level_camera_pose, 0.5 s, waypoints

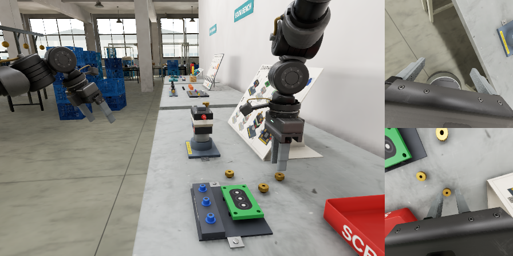R 209 251 514, 0 100 0, -2 0 100, 30. L -310 187 734, 32 91 27, 81 -11 -58, 110. Base. Camera 298, -1 29 96, 100 2 0
R552563378500600500498500600030 L422547434532591527581489442110 B500500500

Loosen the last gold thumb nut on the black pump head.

R537546401500600500583500556027
